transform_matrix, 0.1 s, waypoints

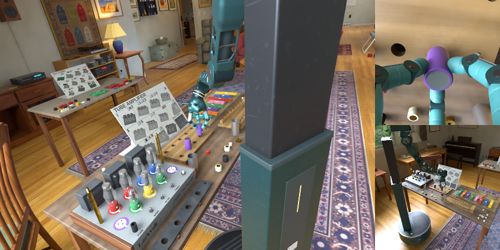R 456 -63 86, 0 0 -100, 7 -100 0, 25, tips 0 -20 152, 19 11 152, -18 10 152. Base. Camera -458 447 627, 80 -39 -45, -49 -86 -12
matrix: 0.998 0.070 0.004 0.456 0.070 -0.998 -0.001 -0.063 0.004 0.002 -1.000 0.086; gripper: 0.025; thumb: 0.000 -0.020 0.152; index: 0.019 0.011 0.152; middle: -0.018 0.010 0.152
base: 0.000 0.000 0.000

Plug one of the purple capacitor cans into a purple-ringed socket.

matrix: 0.997 0.071 0.003 0.401 0.071 -0.997 -0.001 -0.029 0.003 0.001 -1.000 0.133; gripper: 0.011; thumb: 0.000 0.002 0.140; index: -0.010 -0.005 0.132; middle: 0.012 -0.006 0.132
